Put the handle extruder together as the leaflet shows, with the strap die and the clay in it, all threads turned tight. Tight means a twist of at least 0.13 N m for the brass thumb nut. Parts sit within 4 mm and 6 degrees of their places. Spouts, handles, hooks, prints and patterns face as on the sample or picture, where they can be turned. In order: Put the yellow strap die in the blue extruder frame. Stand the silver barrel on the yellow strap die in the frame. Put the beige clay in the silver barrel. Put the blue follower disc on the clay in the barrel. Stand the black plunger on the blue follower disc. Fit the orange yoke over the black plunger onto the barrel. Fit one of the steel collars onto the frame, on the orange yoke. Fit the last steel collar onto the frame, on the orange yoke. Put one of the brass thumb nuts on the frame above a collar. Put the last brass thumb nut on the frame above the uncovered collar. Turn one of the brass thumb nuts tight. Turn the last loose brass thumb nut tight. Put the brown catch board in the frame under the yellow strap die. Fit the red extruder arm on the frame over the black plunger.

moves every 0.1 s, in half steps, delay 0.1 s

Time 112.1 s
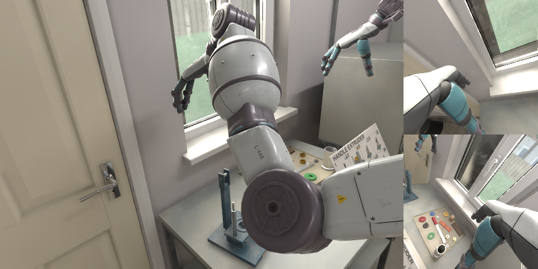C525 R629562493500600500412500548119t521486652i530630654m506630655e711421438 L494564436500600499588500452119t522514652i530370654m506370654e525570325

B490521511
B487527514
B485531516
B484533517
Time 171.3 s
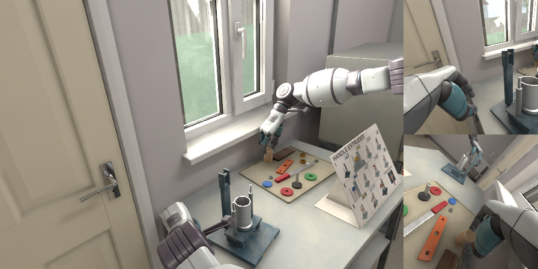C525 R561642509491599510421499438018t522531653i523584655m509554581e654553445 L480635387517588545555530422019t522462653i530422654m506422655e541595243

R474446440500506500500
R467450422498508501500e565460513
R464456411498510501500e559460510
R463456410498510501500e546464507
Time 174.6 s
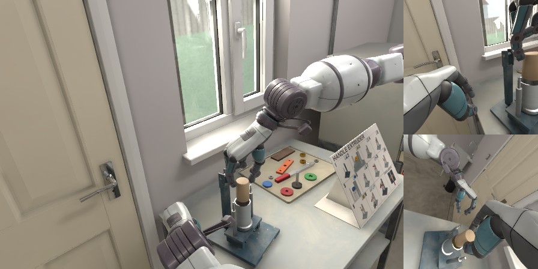C525 R518608405495599513404499473019t522531653i523584655m509555579e652546447 L480635387516588545555530422019t522462653i530422654m506422655e541595243

hold
R500500500
R499502498502500499500
R496506498505500496500
R496508498505500496500
R496510498503500498500
R499512498503500498500
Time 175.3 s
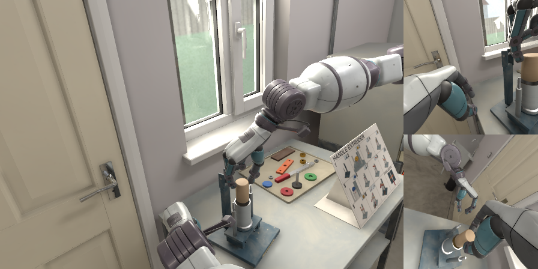C525 R518610405497599516404501473019t522531653i523584655m509555579e650547446 L480635387516588545555530422019t522462653i530422654m506422655e541595243

R499514498
R500516500
R500524500
R502532499
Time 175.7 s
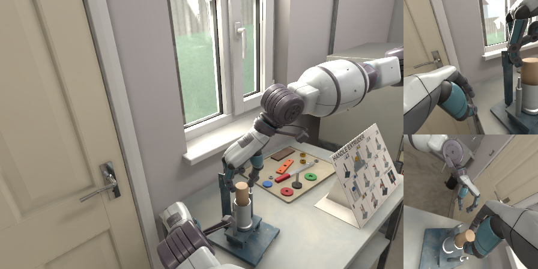C525 R517613405498599517404502473019t522531653i523584655m509555579e649549446 L480635387516588545555530422019t522462653i530422654m506422655e541595243

R502536499
R500536500
R500528500
R502518499
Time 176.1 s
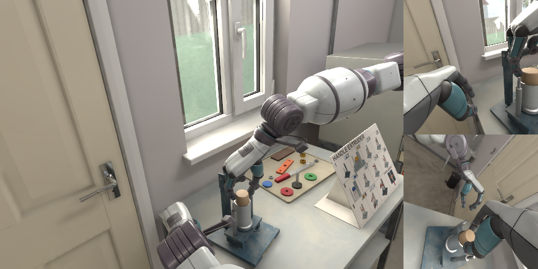C525 R517621405498599517404502473019t522531653i523584655m509555579e649552445 L480635387516588545555530422019t522462653i530422654m506422655e541595243

hold
R500500500
hold
hold
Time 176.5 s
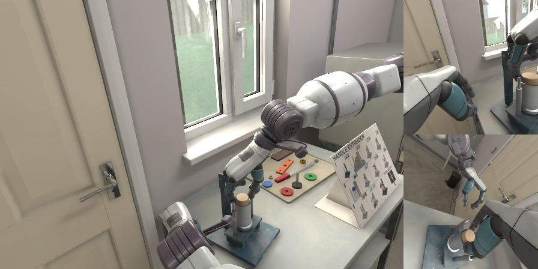C525 R518623405498599517404502473019t522531653i523584655m509555579e649552445 L480635387516588545555530422019t522462653i530422654m506422655e541595243

R500500500t501507499i501494499m500500499
Rt500502500i500498500m500500499
Rt500499500i500501500m500500501
Rm500500501
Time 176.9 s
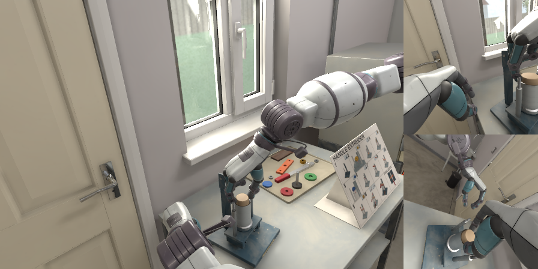C525 R518623405498599517404502473020t522530653i522585655m509555579e649552445 L480635387516588545555530422019t522462653i530422654m506422655e541595243

Rt500499500i500501500
Rt500499500i500502500m500500501
Rt500498500i500503500m500499506
Rt500498500m500500507
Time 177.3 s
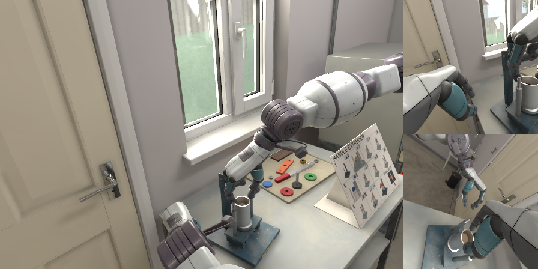C525 R518623405498599517404502473022t522529653i522587655m509555581e649552445 L480635387516588545555530422019t522462653i530422654m506422655e541595243

Rm500500507
Rm500500507
Rm500499506
hold
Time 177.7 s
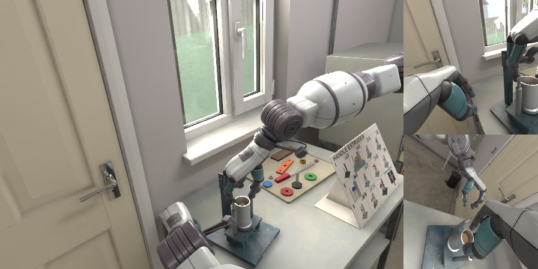C525 R518623405498599517404502473024t521527653i523588655m509554591e649552445 L480635387516588545555530422019t522462653i530422654m506422655e541595243

hold
R500498500
R500494500
hold
hold
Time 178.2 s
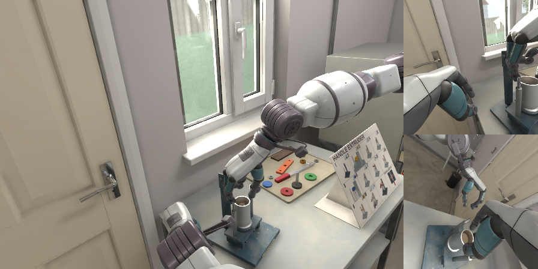C525 R518622405498599517404502473023t521527653i523588655m509554592e649552445 L480635387516588545555530422019t522462653i530422654m506422655e541595243

hold
Rt500498500i499502500
Rt500490502i499512502
Rt500476502i499522502
Rt500466499i500533498
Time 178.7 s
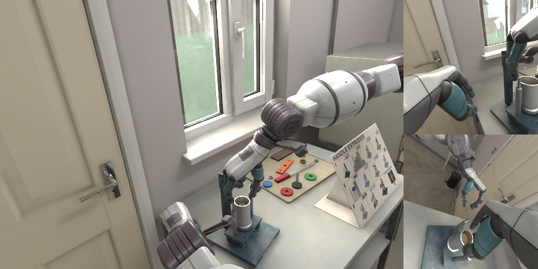C525 R518622405498599517404502473040t521517655i521601657m509554592e649552445 L480635387516588545555530422019t522462653i530422654m506422655e541595243

Rt500471497i500528496
Rt500481496i500518496
hold
Rt500497499
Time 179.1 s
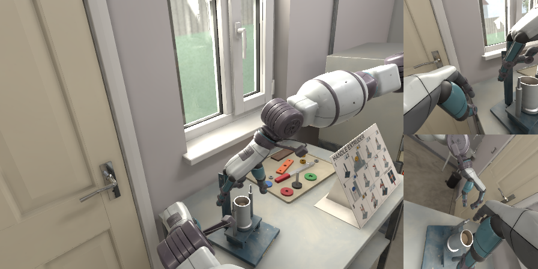C525 R518622405498599517404502473084t521487652i521629653m509554592e649552445 L480635387516588545555530422019t522462653i530422654m506422655e541595243

hold
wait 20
R500490500t500509502i500489502
R499476498t500513502i500486502
R499452498t500514501i500485501e501476507
